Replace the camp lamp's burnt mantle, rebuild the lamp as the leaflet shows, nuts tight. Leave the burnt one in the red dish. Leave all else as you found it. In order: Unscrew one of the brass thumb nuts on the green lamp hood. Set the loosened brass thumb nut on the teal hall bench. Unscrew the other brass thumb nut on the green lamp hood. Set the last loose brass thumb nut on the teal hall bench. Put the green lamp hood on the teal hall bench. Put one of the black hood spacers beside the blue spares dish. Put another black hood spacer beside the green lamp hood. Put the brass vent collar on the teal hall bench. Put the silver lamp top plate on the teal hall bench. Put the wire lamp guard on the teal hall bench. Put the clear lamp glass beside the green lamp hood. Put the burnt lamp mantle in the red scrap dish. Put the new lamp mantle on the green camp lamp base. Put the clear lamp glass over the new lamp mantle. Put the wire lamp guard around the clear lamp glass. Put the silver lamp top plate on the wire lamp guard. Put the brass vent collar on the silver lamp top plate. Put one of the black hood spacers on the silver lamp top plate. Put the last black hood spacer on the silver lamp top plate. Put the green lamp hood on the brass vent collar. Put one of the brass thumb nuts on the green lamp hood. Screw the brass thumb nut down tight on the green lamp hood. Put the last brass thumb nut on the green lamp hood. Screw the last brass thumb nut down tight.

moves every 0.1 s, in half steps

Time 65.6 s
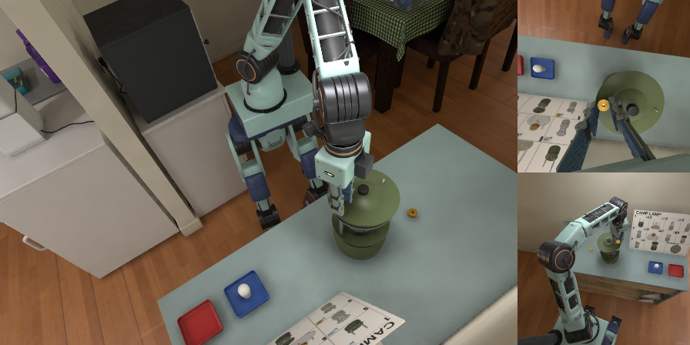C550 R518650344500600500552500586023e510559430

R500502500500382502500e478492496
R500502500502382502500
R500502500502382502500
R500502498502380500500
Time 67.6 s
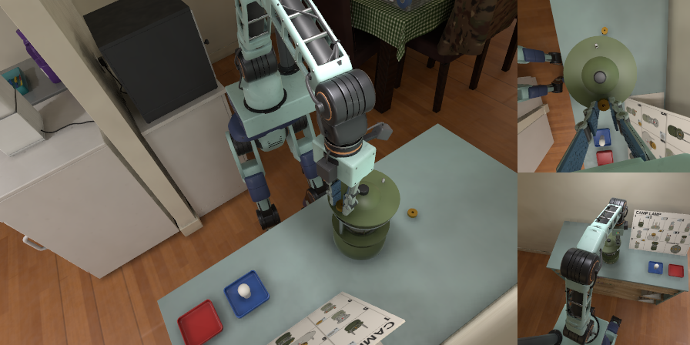C550 R518650344500600500571500430023e486555423

R502500500502380502500
R502500500500408502513
R502500500500456500500
hold
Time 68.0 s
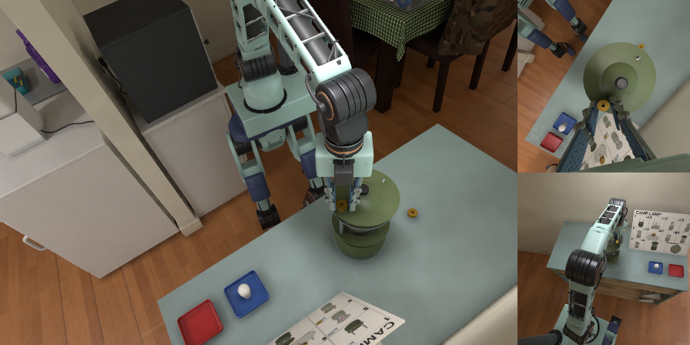C550 R518650344500600500599500487032e483555422

hold
R498500500500526500500
R498500500500574500500
R500500500500608498500
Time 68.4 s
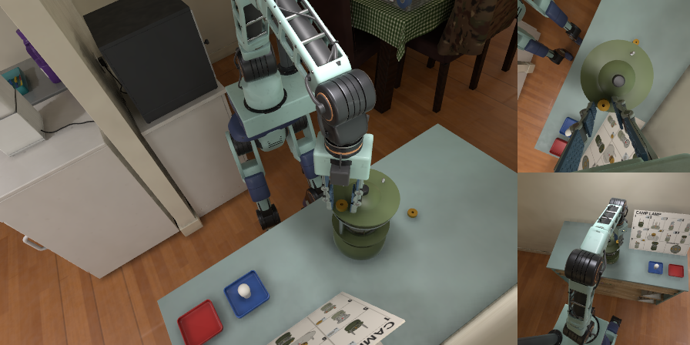C550 R518650344500600500593500463036e484555422

R502500500498620498500
R500500500498620500500e526498508
R500500500500620500500
R500502500500618498500
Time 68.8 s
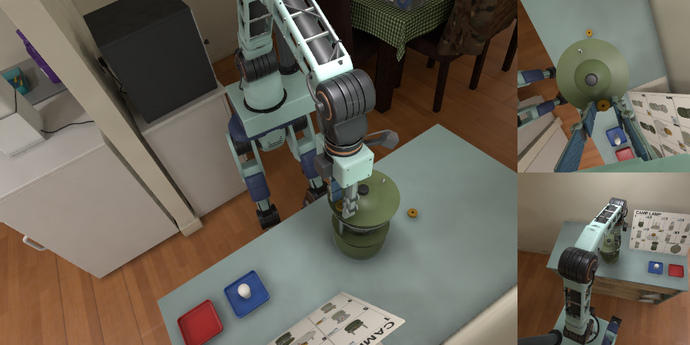C550 R518650344500600500529500404036e489555424

R498502500500620498500
R500500500500620500500
R502500500500620500500
R500500500498620500500
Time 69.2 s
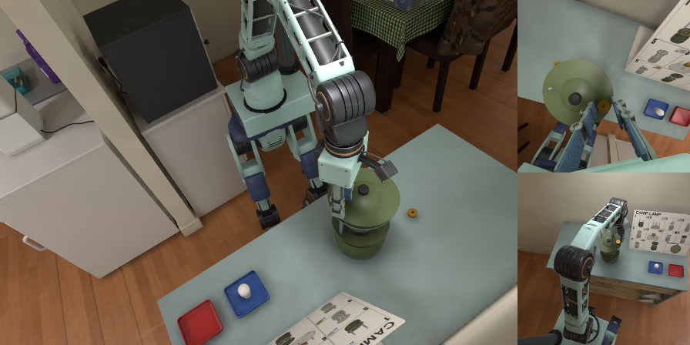C550 R518650344500600500444500417036e493555425

R498500500498620500500
R500500500500618498500
R500500500500620498500
R500500500500620500500e528506508
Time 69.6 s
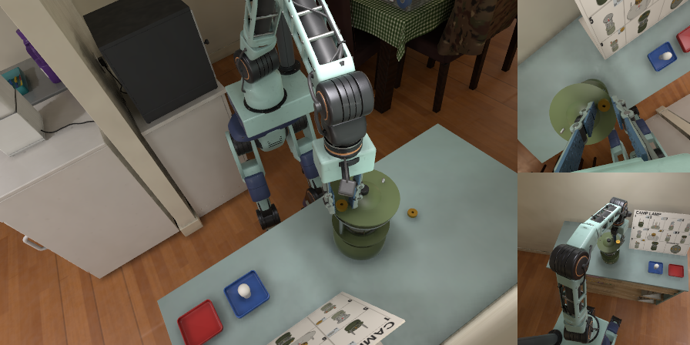C550 R518650344500600500400500492036e496556426

R500500500500620500500
R502502500498620500500
R500500500498618500500
R500500500500620498500
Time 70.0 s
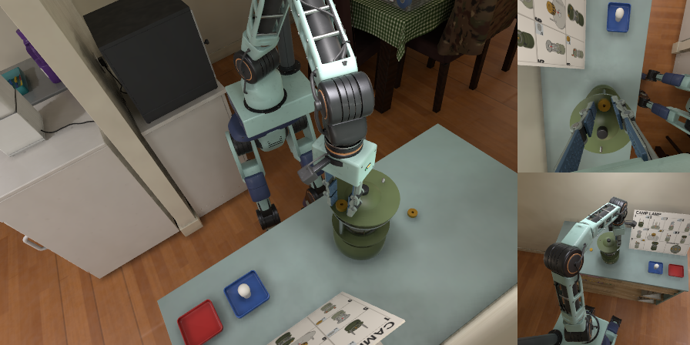C550 R518650344500600500424500565036e502557428

R500500500500620498500
R498500500500620500500
R500500500498618500500
R500500500498620500500
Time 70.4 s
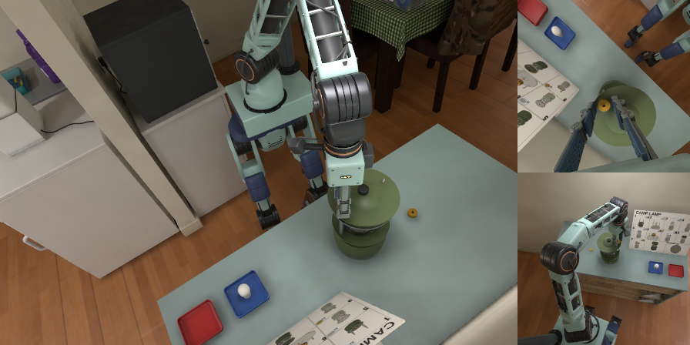C550 R518650344500600500504500600036e507559429

R500500500500618500500e534514506
R500500500500594500500
R500500500500546500500
hold
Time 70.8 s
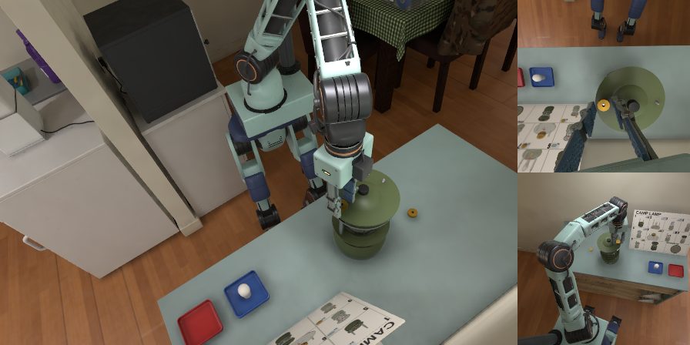C550 R518650344500600500572500570036e512561430

hold
hold
R502500500500500500483
hold
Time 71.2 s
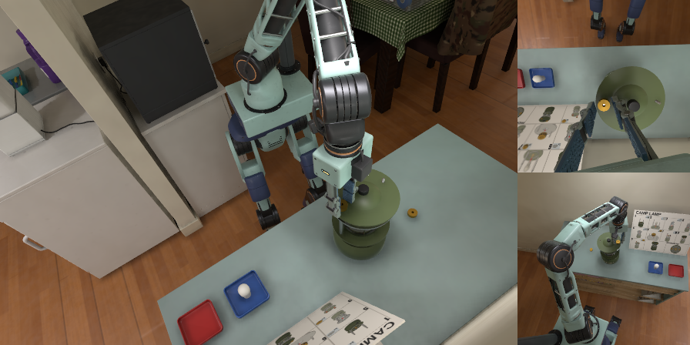C550 R518650344500600500572500570033e512561430

hold
hold
hold
hold
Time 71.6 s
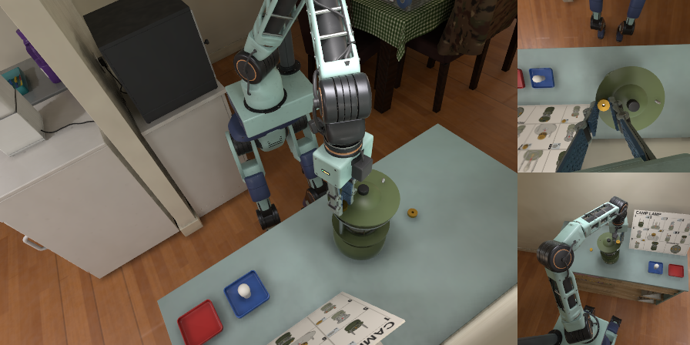C550 R518650344500600500572500570024e512561430

R500502500500472500492
R500502500500426500500
R500502500500394500500
R500504500500380500500
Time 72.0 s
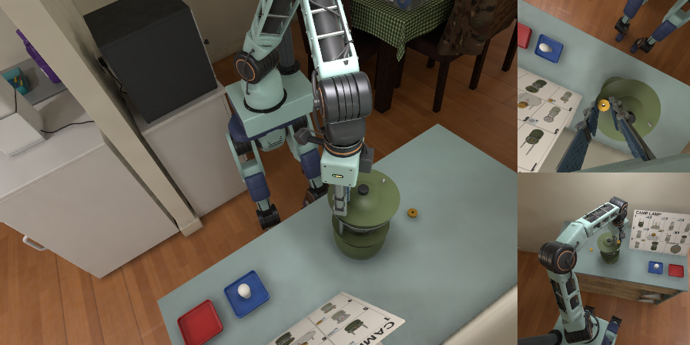C550 R518650344500600500521500598024e508559429

R500504500500380502500
R500504500502382502500
R500504498502380500500
R500504498502380500500
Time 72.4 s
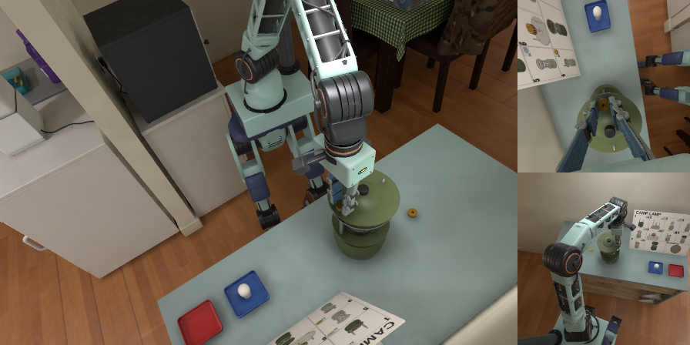C550 R518650344500600500437500578024e502557428

R500504498500380500500
R500504498500380500500
R500504498502380500500
R500504498502380502500
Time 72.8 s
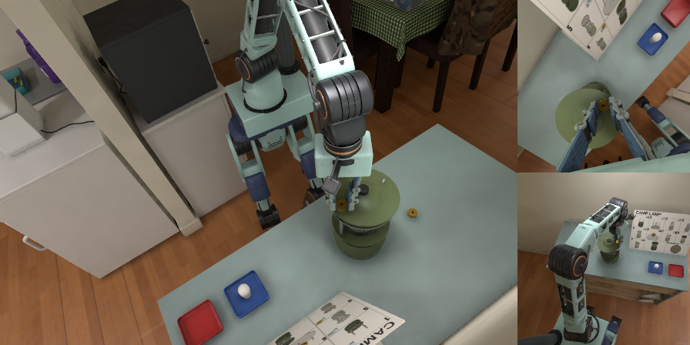C550 R518650344500600500400500499024e497556427

R502504498500380502500e488498496
R502504498500380500500
R502504498502380500500
R500504500502382502504
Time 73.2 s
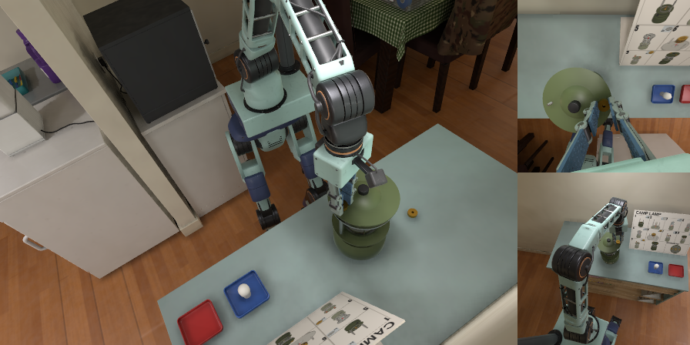C550 R518650344500600500438500421023e494555425

R500504500500382502500
R500502500500380500500
R500502500502380500500
R500502500502380502500
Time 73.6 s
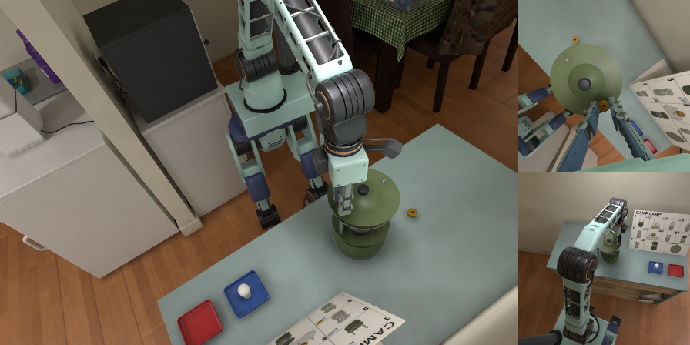C550 R518650344500600500523500403023e489555424

R500502498502380502500
R500502500502380502500
R500502500500380500500
R500502500500380500500
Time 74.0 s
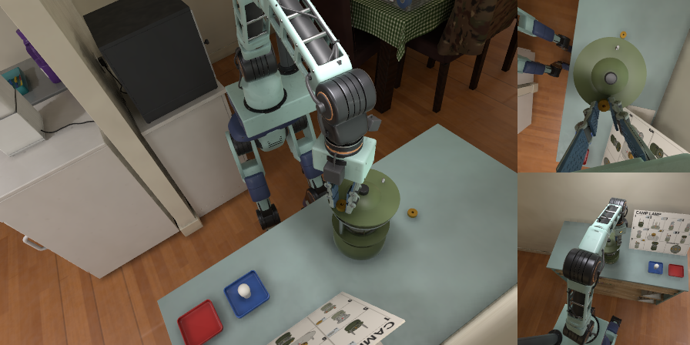C550 R518650344500600500590500457023e485555423

R500502498500408500500
R500502498500456500500
R500498498500488500500
R500494498
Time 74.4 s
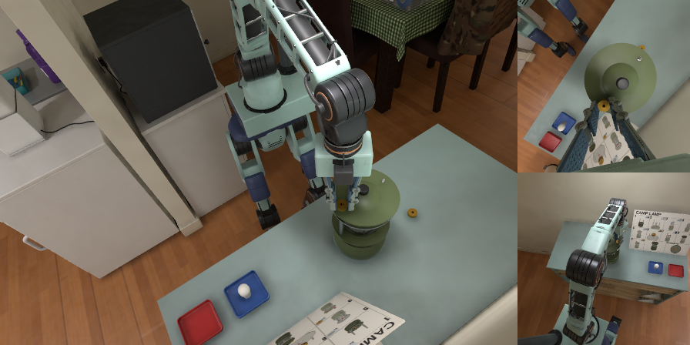C550 R518649344500600500599500488023e483555422

R500490498
hold
hold
hold
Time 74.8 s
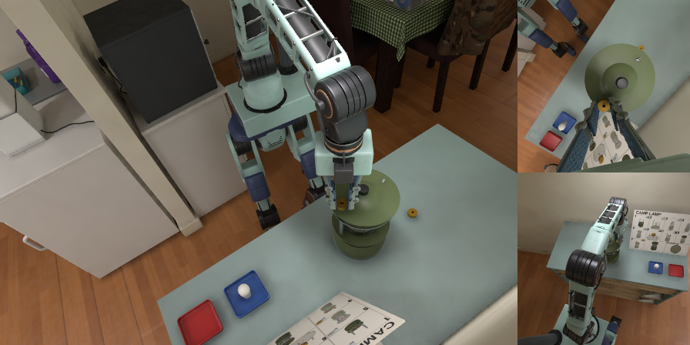C550 R518648344500600500599500487023e483555422

R500486500
R500474500500502500500
R500476500500508500500
R500486500500514500500
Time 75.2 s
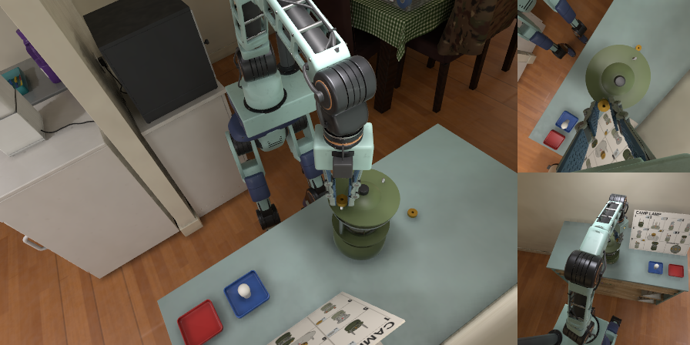C550 R518644344500600500599500483023e483554423

R498492498500520500500
R496494498500524500500
R496496498500528500500
R496498498500532500500
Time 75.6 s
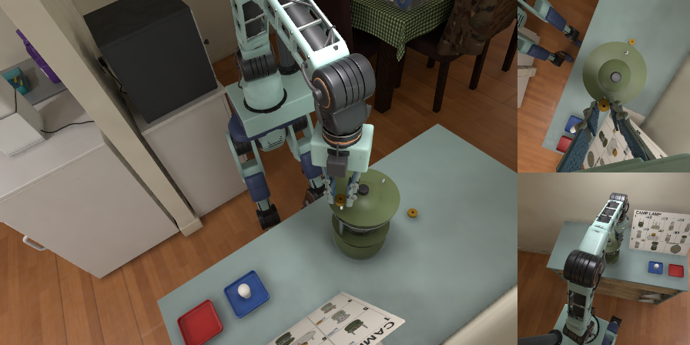C550 R517643344500600500594500465023e483554424

R494500496500538500500
R490502494500544500500
R484504492500554500500
R480508490500566500500e512502498
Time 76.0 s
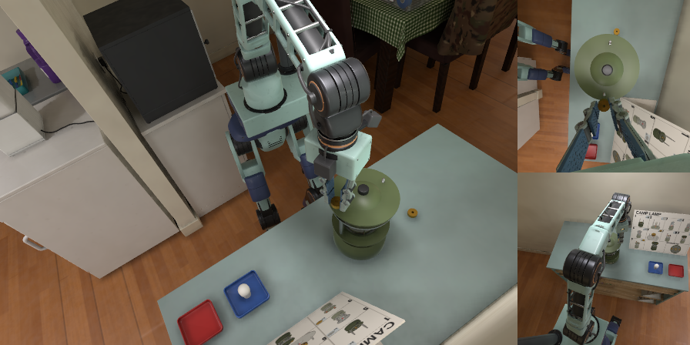C550 R514643342500600500574500433023e484555423

R474518484500584500500
R468530480498598500500
R460544476498606500500
R458556476498610498500
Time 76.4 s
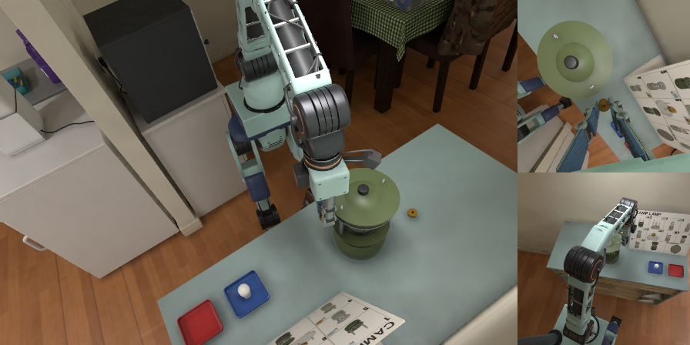C550 R507651338500600500510500400023e487556421

R458574474498610498500
R460584474498608500500
R464594478498604500500
R468600482498598500500
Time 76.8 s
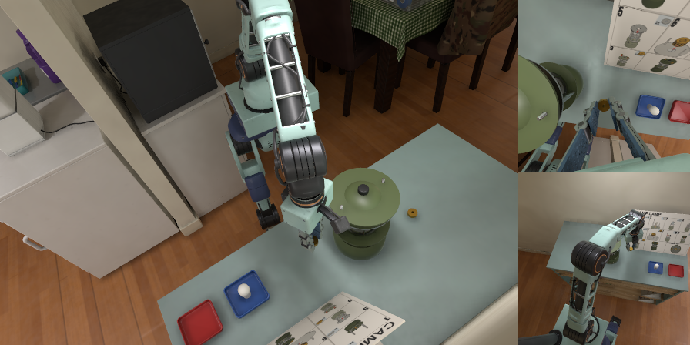C550 R499670332500600500436500423023e490562413

R476604486498590500500
R482606490498582500500e530546460
R486602492498572500500e530546462
R492592494498558500500e524544466
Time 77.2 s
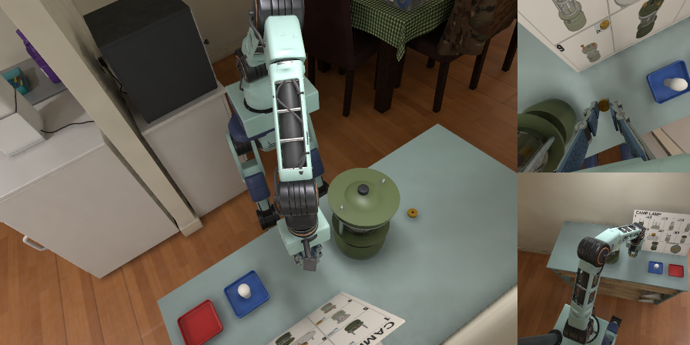C550 R495693330500600500404500472023e495572404

R496572498498536500500e514536472
R498554500e506526480
R500536500e502516486
R500524500e502512490
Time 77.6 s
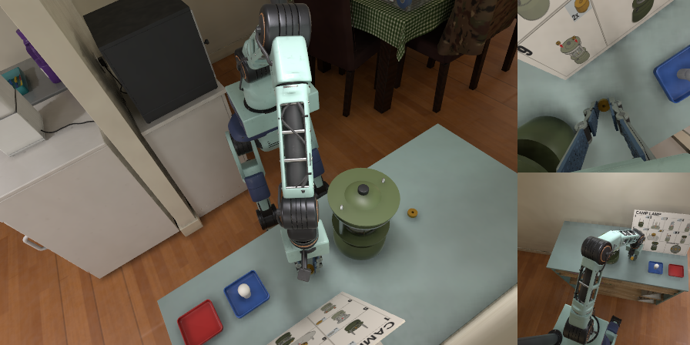C550 R495704330500600500402499482023e497578399

R500514500500500500500
R500508500
hold
hold
R500504500500500500513
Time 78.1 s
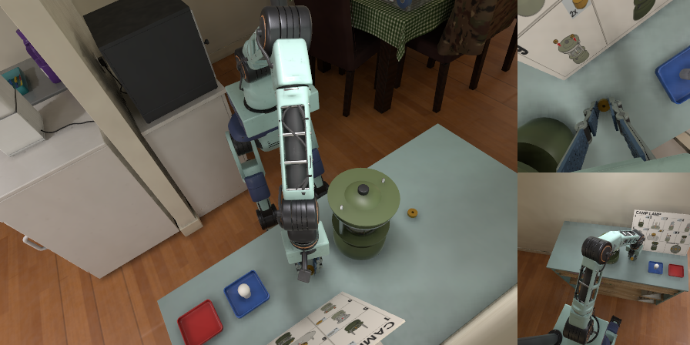C550 R495705330500600500402500482023e498579399

hold
hold
hold
R500492500
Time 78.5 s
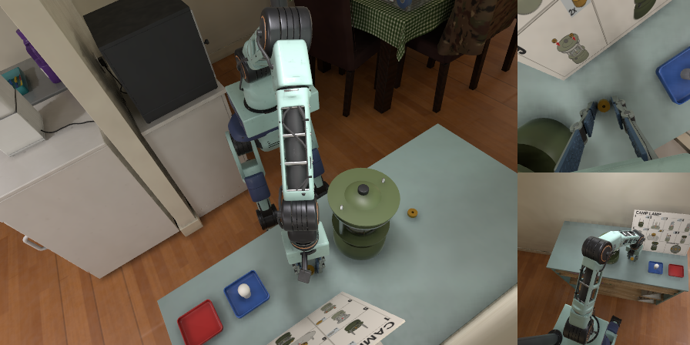C550 R495705330500600500402500482036e498579398

R500480498
R500456500
R500430500
R500408502
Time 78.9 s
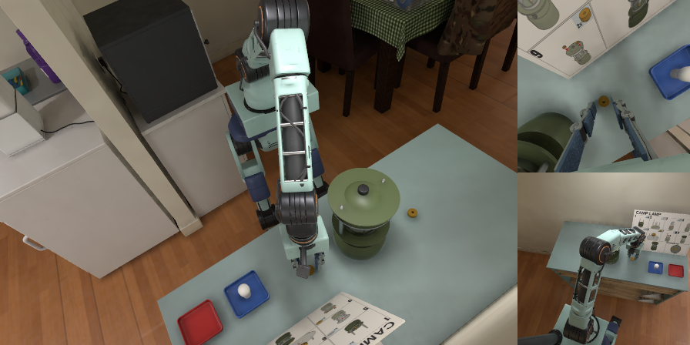C550 R495696330500600500402499482036e497575402

R502400502500496500500
R506398504502484500500
R508398506502470500500
R514398510502458500500
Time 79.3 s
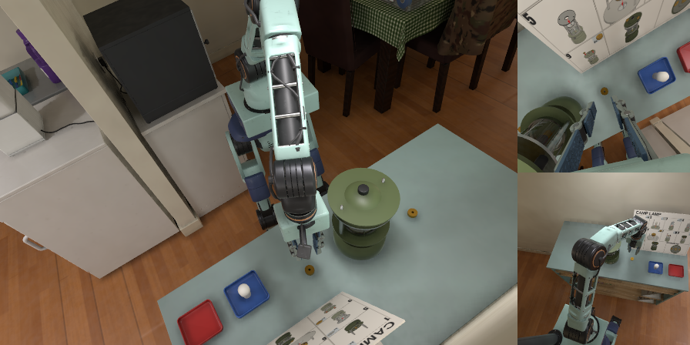C550 R496677331500600500403500474036e494565411

R522400514502452500500
R532404518502444500500
R542408522500438500500
R550418530500432502500
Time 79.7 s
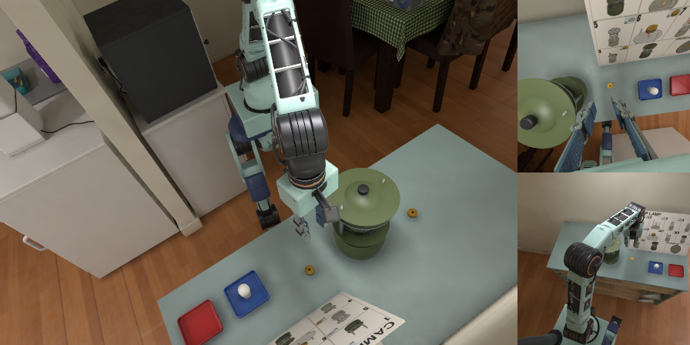C550 R502652334500600499425500434036e491558419

R562428536502426502500
R572442542502418502500
R578458546502410500500
R578478546502404500500
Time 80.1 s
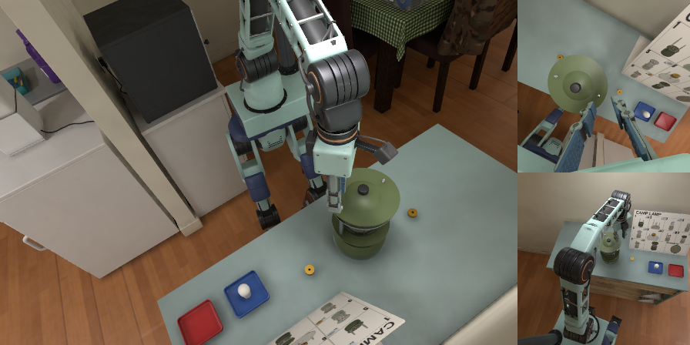C550 R517639344500600499477499403036e490554427

R570496540502406500500
R556508530502416500500e510498508
R534512518502432500500
R520514512502450500500
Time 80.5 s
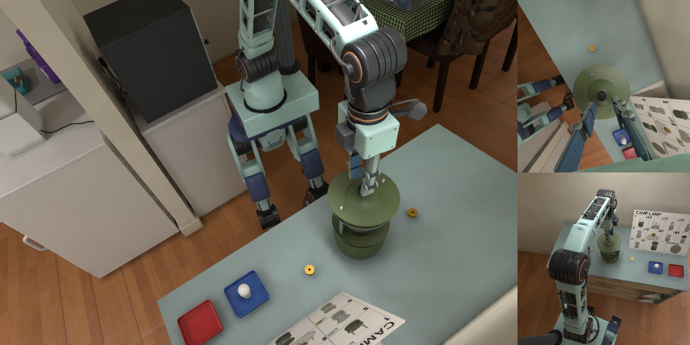C550 R529640351500600500538500407036e492553429

R508512506500470500500
R504508502500486500500
R502504500500494500500
hold
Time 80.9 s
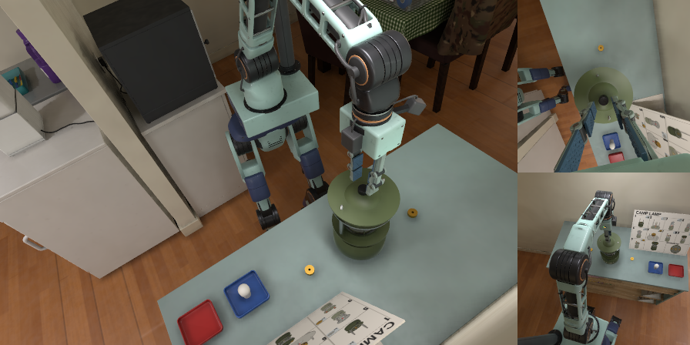C550 R530642352500600500552500414036e492553429

hold
hold
R502510502
R502520504
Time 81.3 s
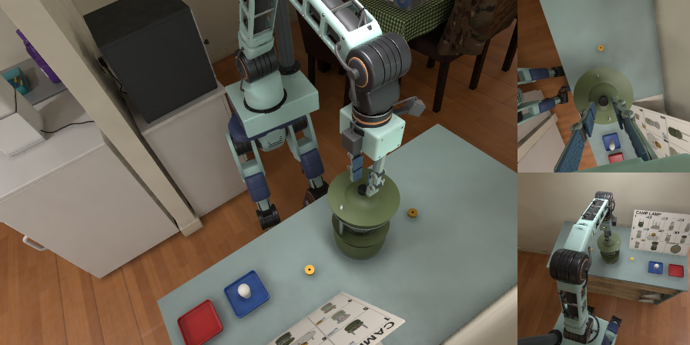C550 R530643352500600500552500414036e492553429

R502526504
R500526500
R500522500
R500512500
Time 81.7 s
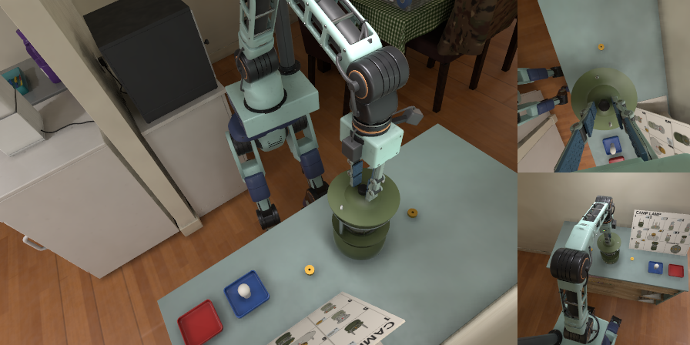C550 R531648352500600500551500414036e492554428

R500504500
hold
hold
R500500500500500500478
hold
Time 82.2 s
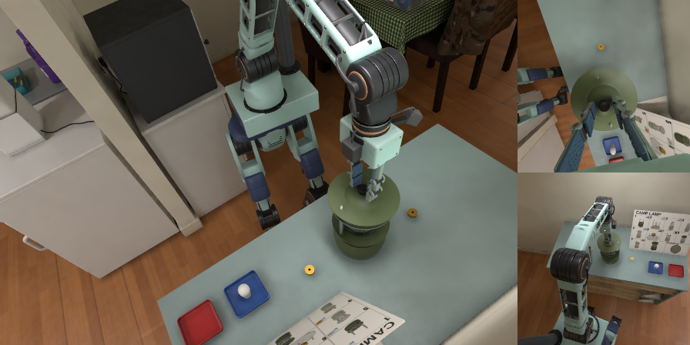C550 R531648352500600500551500414033e492554428

hold
hold
hold
hold
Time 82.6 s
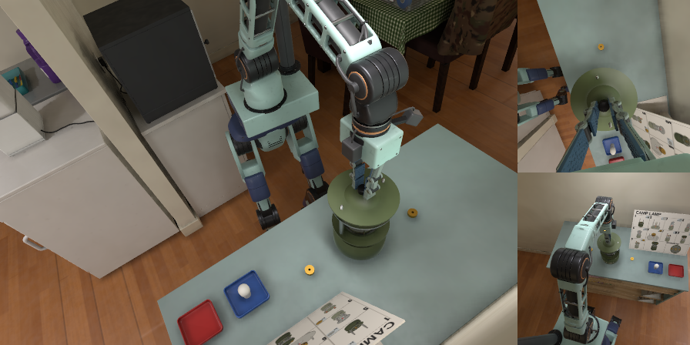C550 R531648352500600500551500414022e492554428

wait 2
R500486500
R500472500
R500458500
R502454504
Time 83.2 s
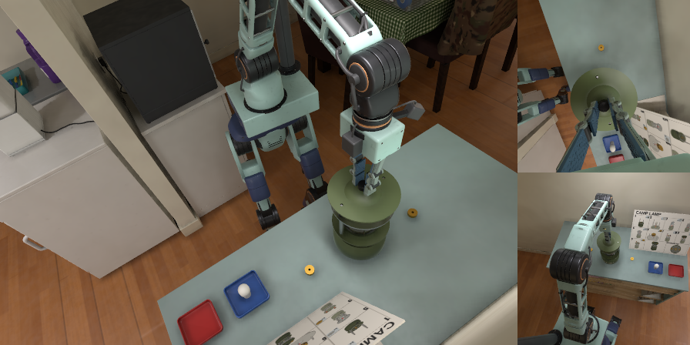C550 R531643352500600500551500414023e492553429

R514462514
R532476528
R556486546
R574494562
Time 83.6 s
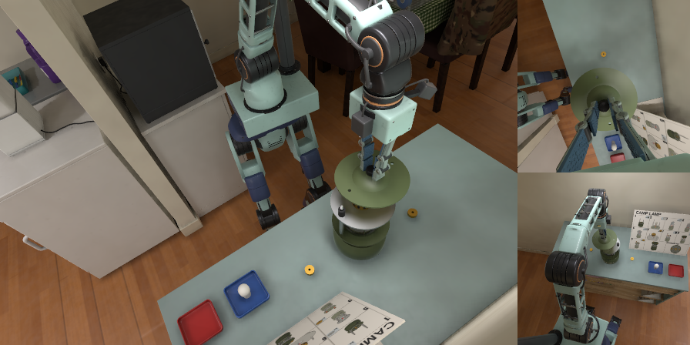C550 R537638358500600500551500414022e492552432

R582502570
R582508572500500498500
R582516572
R582524570
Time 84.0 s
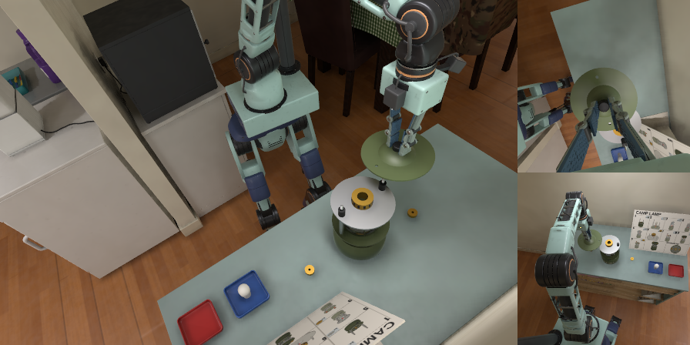C550 R555640374500600500551500414022e496551437

R582532568
R578540568
R574548564
R574556564
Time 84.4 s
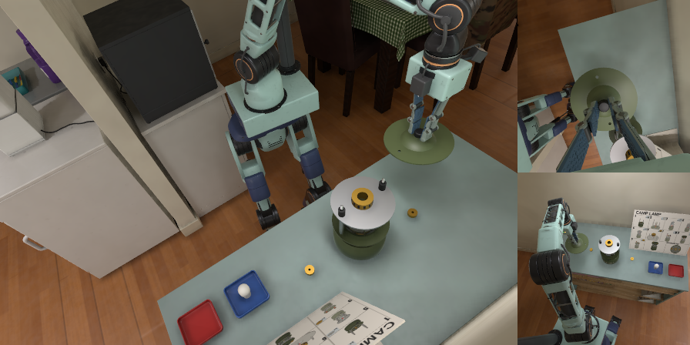C550 R571648389499600500551500414022e503553438

R570564558
R562572552e548522502
R554582546
R546588540
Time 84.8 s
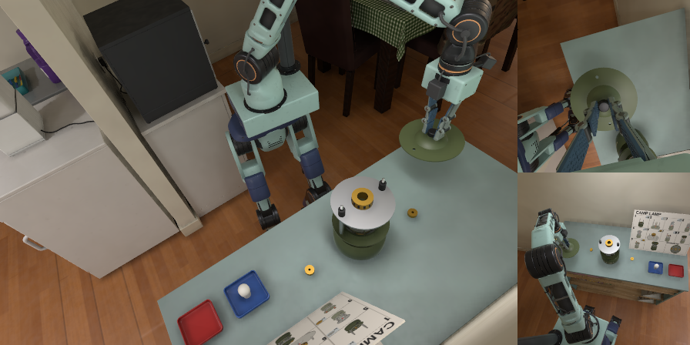C550 R585664401499600500551501414022e514558438

R538596532
R528600524
R518598516
R510592510
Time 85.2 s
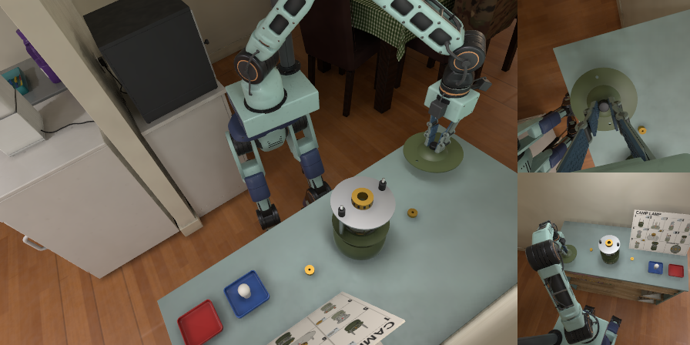C550 R591686406499600500551501414022e524566435

R504574504
R502554500
R500534498
R500524498
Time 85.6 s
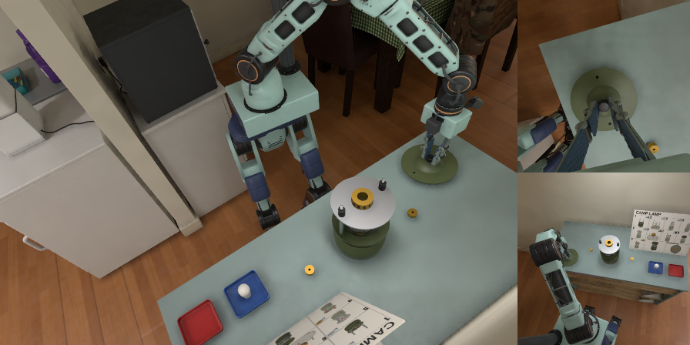C550 R592699407500600500551500414022e530572433

R500512500
R500506500
R500502500
hold
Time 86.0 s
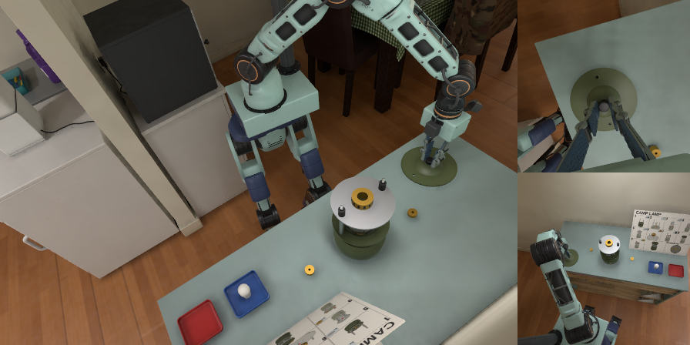C550 R592701407499600500551501414022e531573432

hold
R500502500500500498515
hold
hold
hold
